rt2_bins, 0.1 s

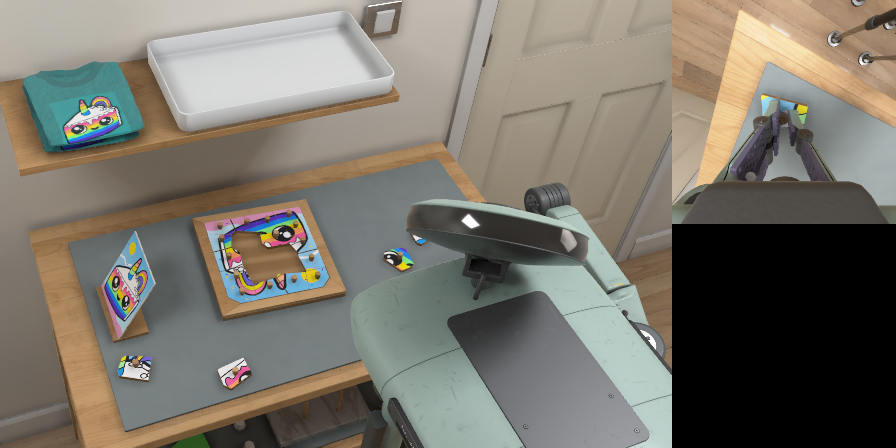R 446 -375 38, 0 0 -100, -44 90 0, 9. Base. Camera -505 615 1463, 62 -34 -71, -40 -91 9

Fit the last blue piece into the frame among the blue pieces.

0 130 132 136 128 128 127 241 128 128 128
